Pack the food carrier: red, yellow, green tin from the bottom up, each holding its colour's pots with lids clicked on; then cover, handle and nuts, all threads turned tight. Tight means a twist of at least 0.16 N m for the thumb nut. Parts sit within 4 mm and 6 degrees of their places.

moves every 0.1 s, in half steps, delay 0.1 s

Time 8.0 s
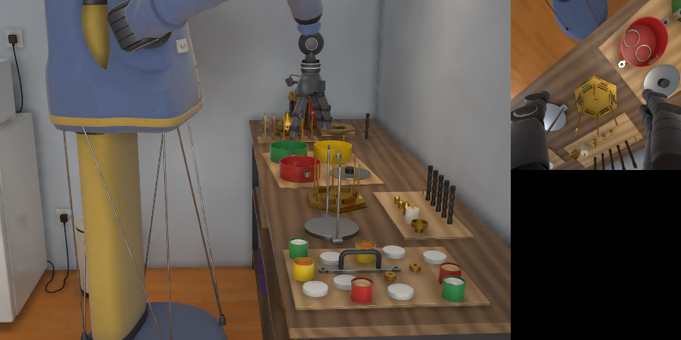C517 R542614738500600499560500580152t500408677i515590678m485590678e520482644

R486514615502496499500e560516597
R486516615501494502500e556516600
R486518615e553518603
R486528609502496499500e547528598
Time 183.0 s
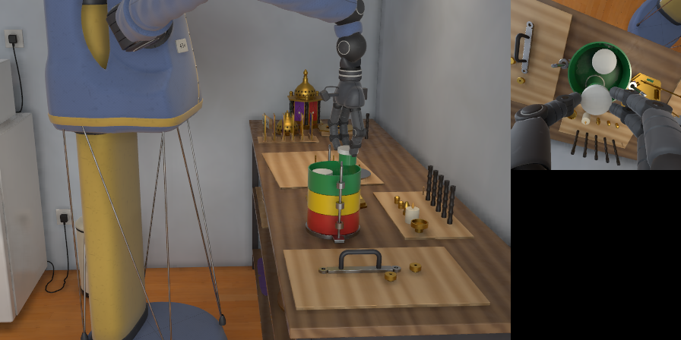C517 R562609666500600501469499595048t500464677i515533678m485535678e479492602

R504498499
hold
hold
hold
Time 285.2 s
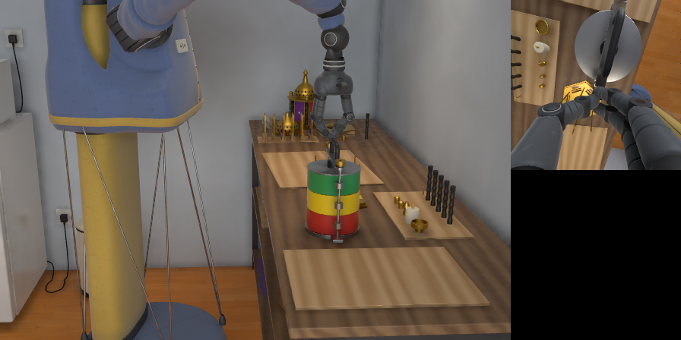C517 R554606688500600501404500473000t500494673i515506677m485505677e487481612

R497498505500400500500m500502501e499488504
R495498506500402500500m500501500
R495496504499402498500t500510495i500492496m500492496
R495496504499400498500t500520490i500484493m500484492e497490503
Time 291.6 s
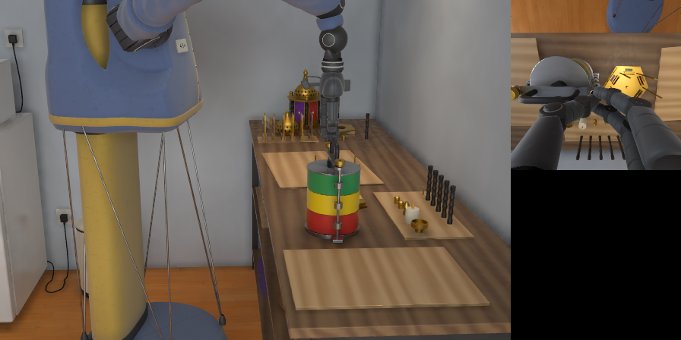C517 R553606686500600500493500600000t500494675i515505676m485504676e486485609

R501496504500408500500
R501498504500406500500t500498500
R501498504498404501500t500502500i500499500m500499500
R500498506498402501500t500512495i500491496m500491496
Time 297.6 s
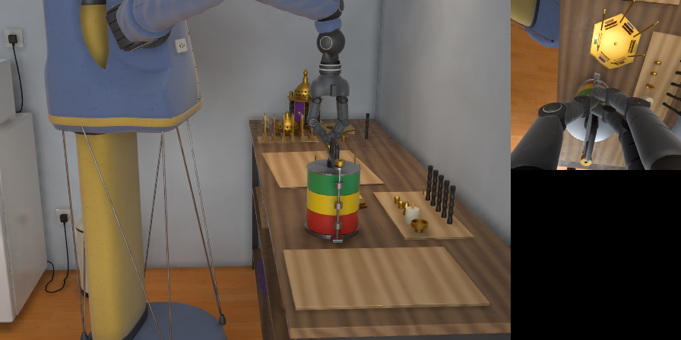C517 R551608687500600499600500497000t500493675i515502675m485500676e488496606

R502490508501548497500e492482500
R502482506502502499500e486466502
R501484502502450499500e485472500
R497492499500416500500t500520489i500489494m500487492e488488495
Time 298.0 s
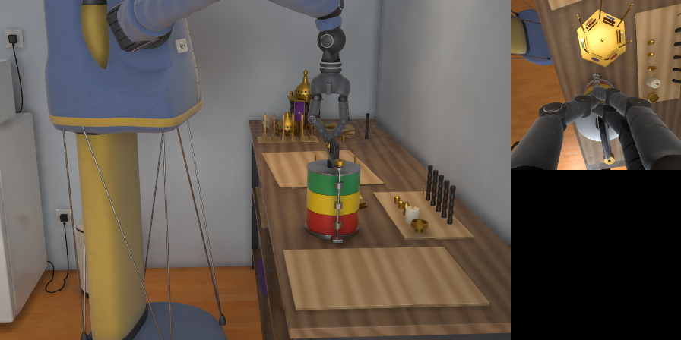C517 R552607688500600499599500485000t500494675i515503675m485501676e488492608

R497496497499406498500m500487493e490496495
R497498499500404500500i500488494m500487492
R500496500500404500500t500522488i500486493m500484492e496494499
R503496501500404500500
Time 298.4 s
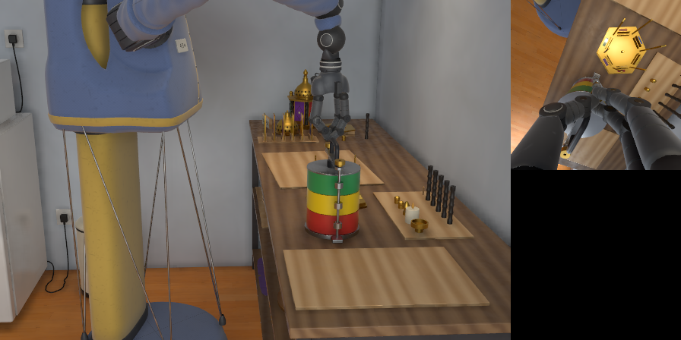C517 R552607687500600500586500550000t500495675i515503676m485502676e486489608

R503496501498404501500t500518490i500488494m500487493e498492501
R500498500498402501500t500510495i500495498m500493497
R501498502499402498500t500505497i500499499m500497498e496492501
R501498502499402498500t500500499i500502501m500501500
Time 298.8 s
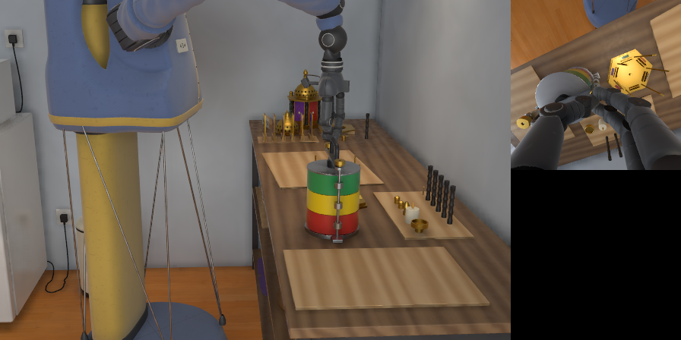C517 R553606686500600500532500595000t500495675i515504676m485503677e486487608

R501498504500400500500t500497500i500504501m500503501
R503498503498400501500e501492504
R503498503498400501500i500503501
R501496504497402499500e499488504
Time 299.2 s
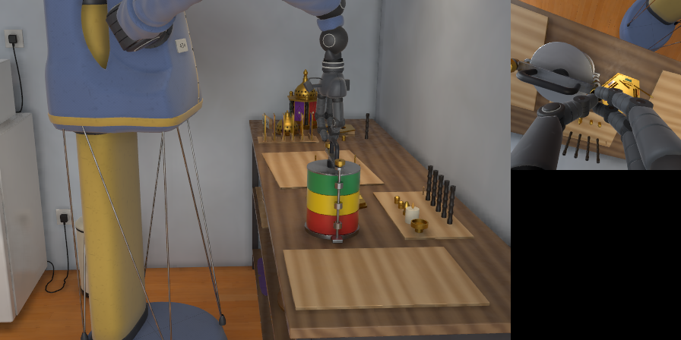C517 R554607686500600500462500592000t500492675i515508677m485505677e486485609

R499496504500402500500e499504498
R500496506500402500500t500507497i500494498m500495498
R500498506500404500500t500517491i500486494m500487493
R500498506499402498500t500521488i500483492m500484491e501494504
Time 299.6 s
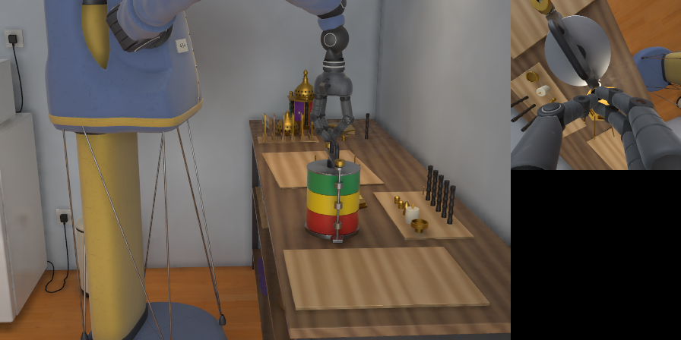C517 R554606687499600501407499537000t500494674i515506676m485505677e487483610

R500498506499402498500t500513493i500490495m500489495
R498496507498400501500t500507497i500495498m500495498e504490507
R497496505498400501500t500501500i500499500m500499500
R497496505500402500500t500496501i500504501m500503501e500488506
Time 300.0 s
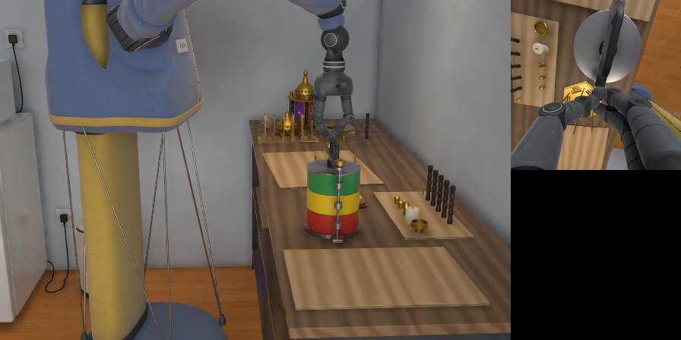C517 R554606688499600500403499474000t500495674i515505676m485504677e488481612

R495498506500400500500t500496501
R495498506499400498500e500488506
R495498506499400498500t500499500i500500501m500501500
R495496504500400500500t500511495i500491497m500491496
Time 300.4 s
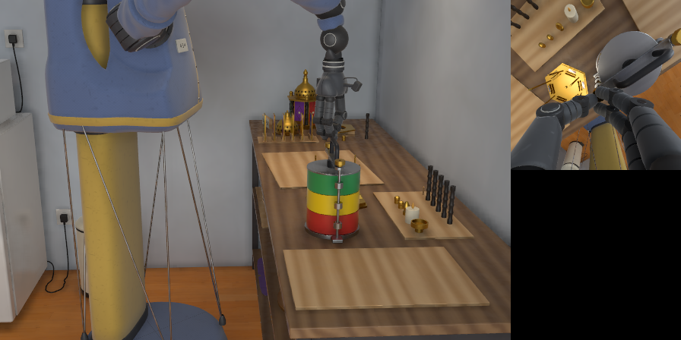C517 R554607688500600500445500417000t500491675i515508677m485507678e488478613

R495496504498400501500t500521489i500483492m500483492e497488505
R495498504498400501500t500523487i500482490m500481490
R495498504500400500500t500516491i500487493m500486493e497488505
R494498502500400500500t500510495i500493497m500491496
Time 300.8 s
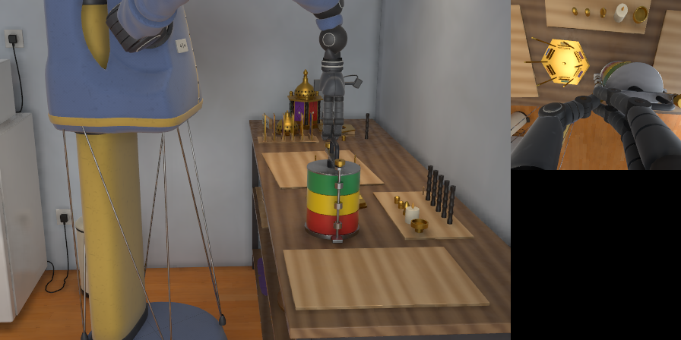C517 R553607689499600499514500401000t500496673i515504676m485504676e488475615

R494496500499402498500t500504498i500497499m500496499
R494498500500404500500t500498500i500502500m500501500e494492502
R496506501500432500500t500495501i500504501m500503501e501510496
R499518503t500496501e507540483
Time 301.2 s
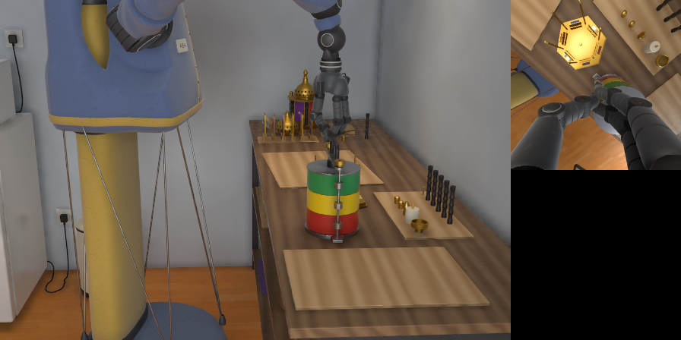C517 R552607688500600500574500433000t500494674i515506676m485505677e487472616

R499518503e507544481
R498508501500500500500t500501500i500499500m500500501e504524492
Rt500501500i500501501m500502501e500514494
Rt500500501m500502502
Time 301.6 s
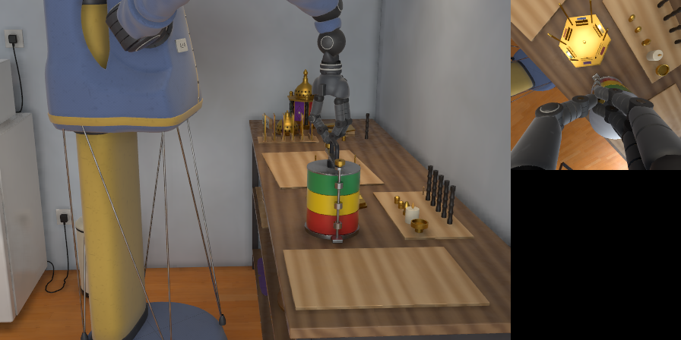C517 R552608688500600500578500438000t500491674i515506676m485504676e488477614

R497508503500504500500t500507497i500496499m500494499
R497508503500534500500t500517491i500488495m500489495
R499508504501572502500t500524486i500483492m500481491
R499506504501594502500t500524487e504520492
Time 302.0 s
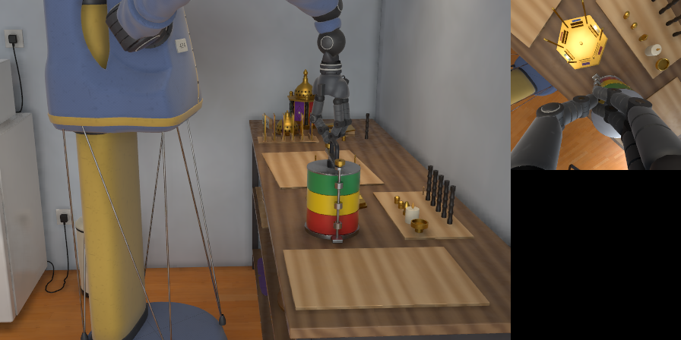C517 R553609688500600500568499427000t500493674i515504675m485503675e488478614

R501506502500602500500m500482492
R499506503500604500500i500486493e501520491
R499506503500602500500m500482492
R499506503500602500500t500523488e501520489
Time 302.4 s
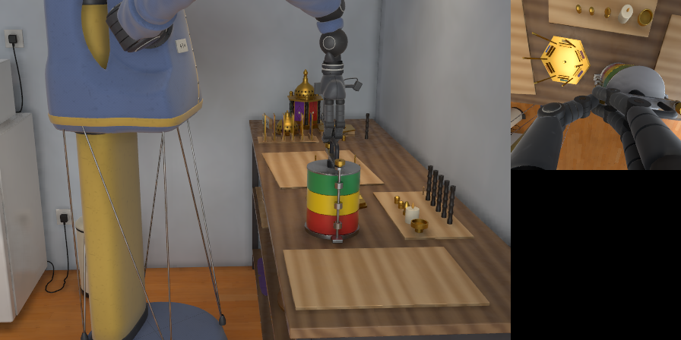C517 R554609688499600500493500400000t500494674i515503675m485502675e489481613

R498506501500602500500m500481492
R498506501500602500500e498520488
R498506501500602500500
R498508501500604500500e499520490
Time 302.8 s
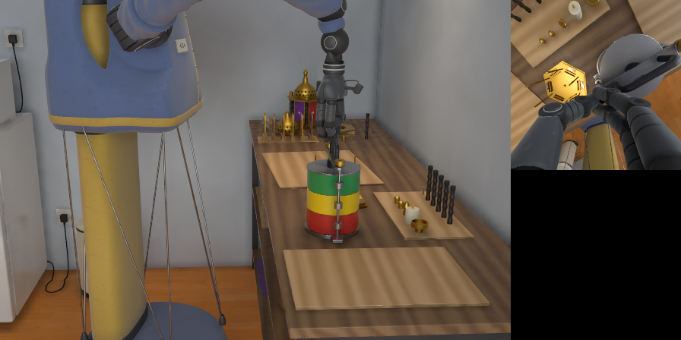C517 R554608688499600500429500429000t500494675i515503675m485502676e489484611

R498508501500604500500e499520490
R496508501500602500500e499520490
R496508501500602500500e499522490
R496508499500602500500e500522492
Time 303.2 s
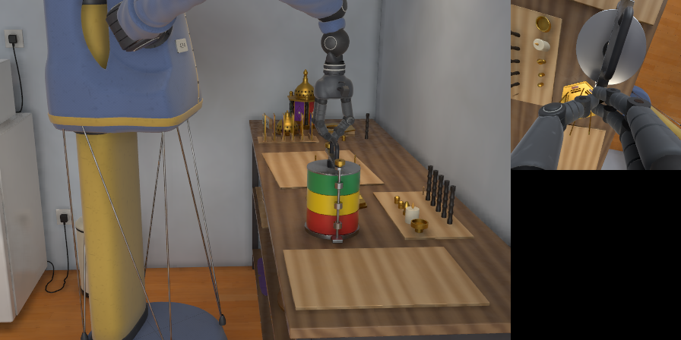C517 R554608687500600501401500486000t500494675i515503675m485502676e488486610

R495506497501602502500e497520490
R493504498501602502500
R491504499501602502500
R490504501500604500500e497520490
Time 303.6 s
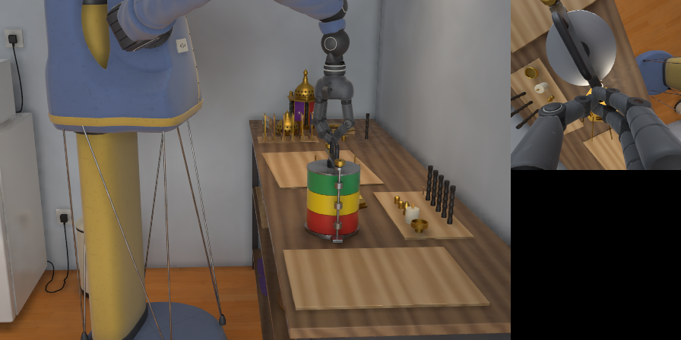C517 R555609687500600500417500555000t500494675i515502675m485501677e488489609

R490504501501602502500e498516492
R489504504501602502500e498516492
R489504505503602501500e498520492
R489504505503602501500e498520492
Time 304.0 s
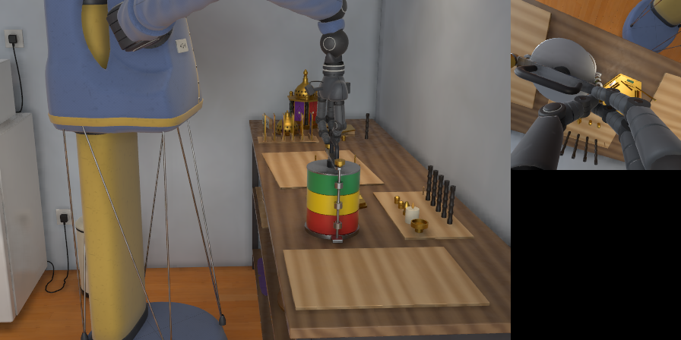C517 R554609686501600500475500597000t500494675i515502675m485501677e487491607

R490506507503602501500e497520490
R490506509503602501500e498520492
R491506511503602501500e500520494
R492506513502600499500e500520494
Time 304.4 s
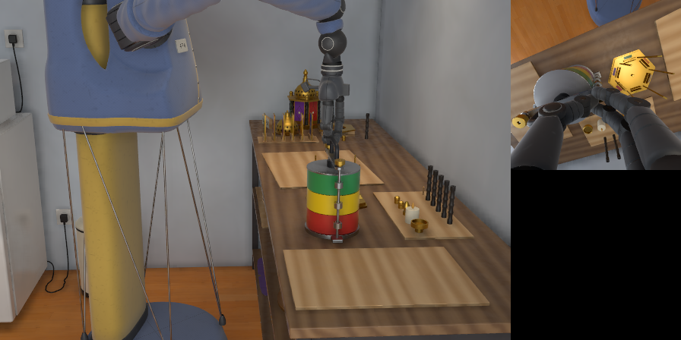C517 R553609685500600500545500589000t500493675i515502675m485501677e487493606

R494506514502598499500e500518494
R494506514502598499500e500520494
R496506514504598499500e498518494
R498506515504596499500
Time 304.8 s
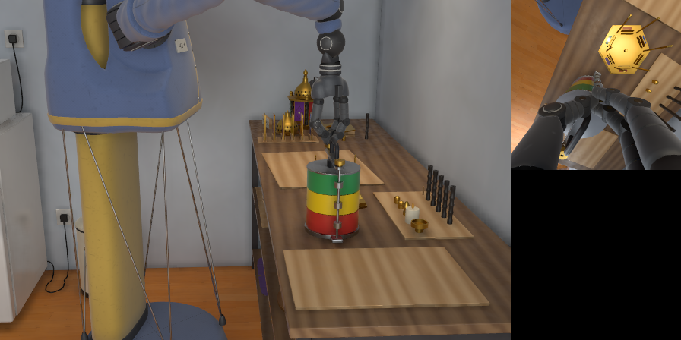C517 R552609686500600499595500531000t500494675i515502675m485501677e487496606

R500506515504598499500
R500502513502584499500e499508496
R501490510502546499500e495478504
R500482508502502499500e489464505
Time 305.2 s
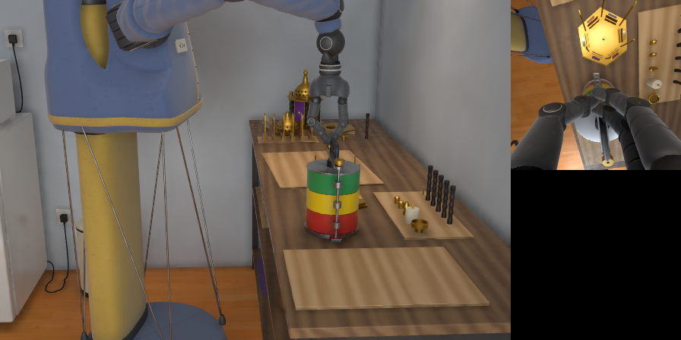C517 R551609687500600499598500478000t500494675i515502675m485501677e488497606

R501482504502452499500e488474502
R498490501500418500500t500516492i500491496m500490494e488488495
R497496499499404498500i500492496e490496495
R497498499499402498500i500491496
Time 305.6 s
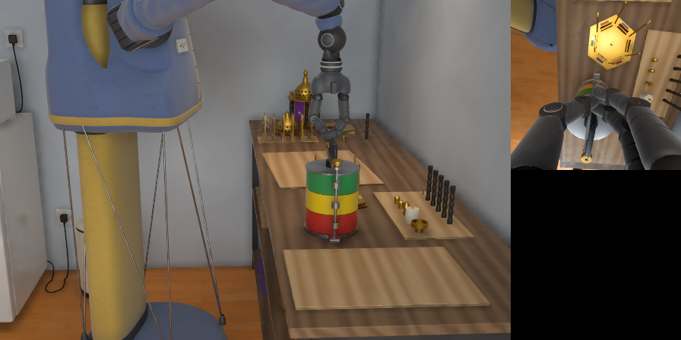C517 R552607687500600500597500526000t500495675i515503676m485503677e486490607

R499498498500404500500t500517491i500490495m500488494e496496499
R500498500498404501500i500489495
R501498502498402501500e498492501
R501498502498402501500t500512493i500493496m500491495
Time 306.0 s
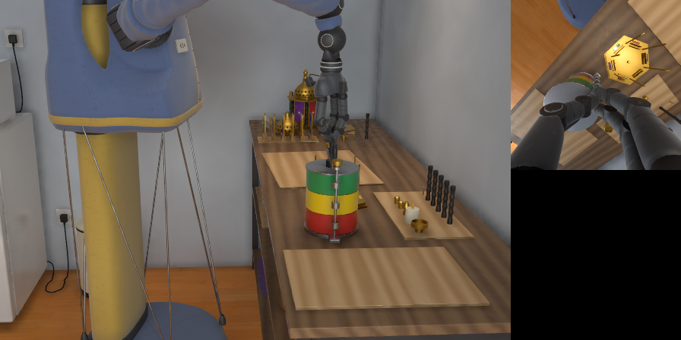C517 R552607687500600500564500577000t500495675i515504676m485503677e486489607

R503496501500402500500t500510494i500495497m500493496e496492499
R503496501500404500500t500501497i500502499m500501498
R503496501499402498500t500487501i500514502m500514501e499492503
R501498504497402499500t500478502i500520503m500519502
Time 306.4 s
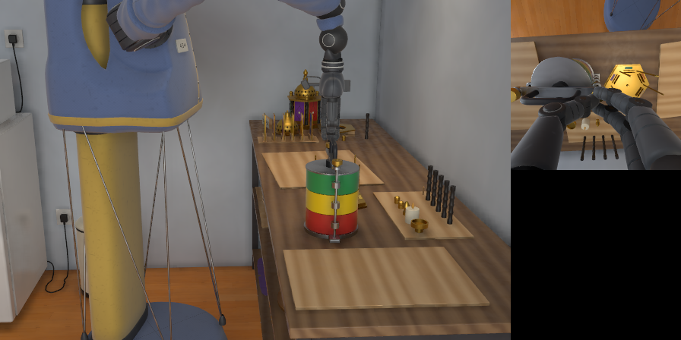C517 R553607686500600501498499600000t500494674i515505675m485504676e486487608

R501498504497404499500i500519503m500520503e501492504
R501498504500404500500i500511501
R501496504500404500500i500504500e499492504
R502496506500402500500t500499500m500501500
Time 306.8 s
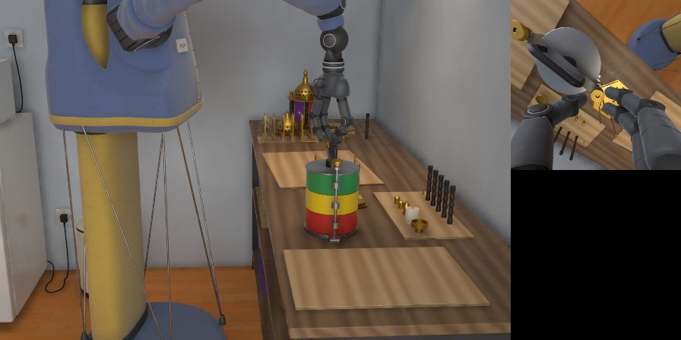C517 R554607687500600501427499569030t500473676i515525678m485525679e487484610

R500496506498402501500t500501500e502486506
R500498506498400501500
R498498507499398498500i500499500e500488506
R498498507499398498500
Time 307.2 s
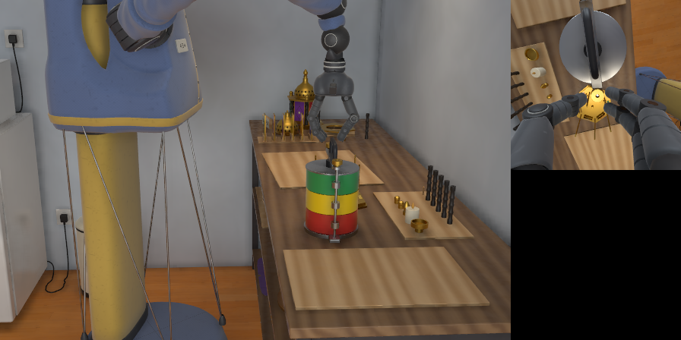C517 R554607687499600500401499512029t500474676i515525678m485525679e488481612

R498496507500398500500
R495498506498400501500e502490506
R495504504500424500500
R494512502500464500500
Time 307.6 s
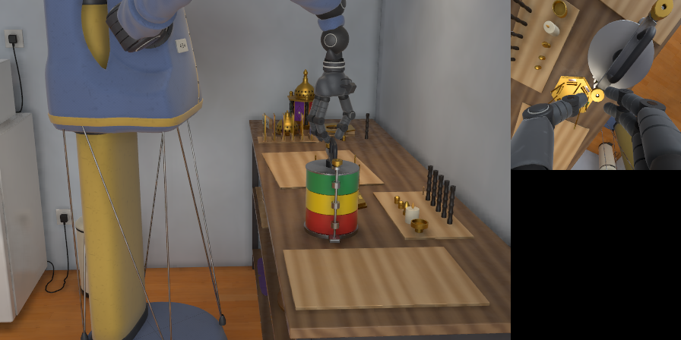C517 R554607688499600500418499443028t500474676i515524678m485525679e488478613

R496516501500492500500
R498516501
R499512503
R499506503
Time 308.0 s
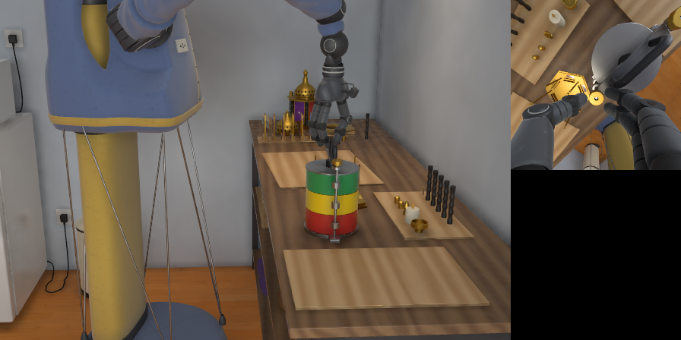C517 R554611688499600500423499436028t500474676i515524678m485525679e489480613

R497502503
hold
R499498503
hold
hold
